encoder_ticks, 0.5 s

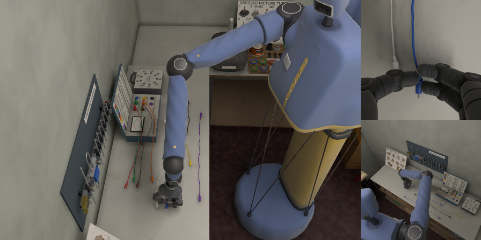R joints 83 -6 -118 70 -63 -6 5, 785 206 832, 14 -4 -99, -95 29 -15, 0, tips 0 -14 159, 15 4 159, -15 11 160. Torso joints 866. Base. Camera 898 1048 2503, -14 -62 -77, -97 24 -2
2993,1977,708,2844,1331,1976,2110,0,0,-14,159,15,4,159,-15,11,160,866,0,0,2048

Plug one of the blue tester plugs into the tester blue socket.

3011,2012,751,2888,1320,1980,2161,0,0,1,150,15,-7,153,-15,-3,153,866,0,0,2048
